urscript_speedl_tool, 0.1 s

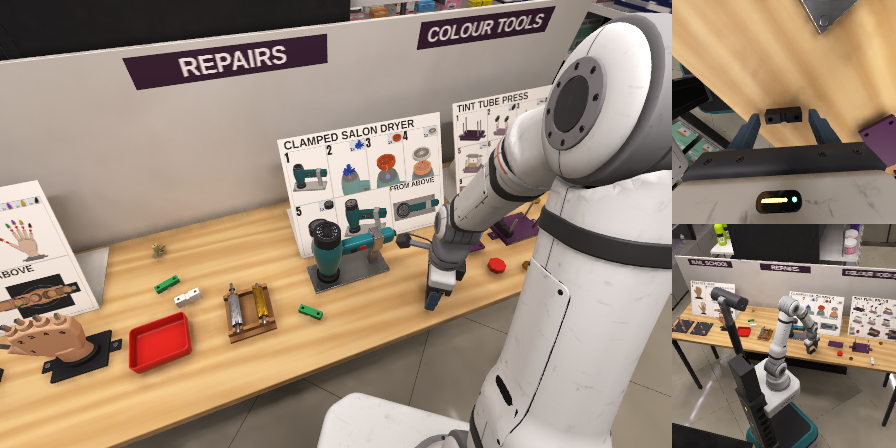R 218 638 379, 0 100 0, 25 0 97, 70. Base. Camera 669, 0 74 68, 100 0 0

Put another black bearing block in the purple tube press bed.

speedl(in_tool([-0.001, 0.000, 0.035, 0.00, 0.00, 0.00]), a=5)
rq_move(93)
set_base([0.000, 0.000, 0.00])
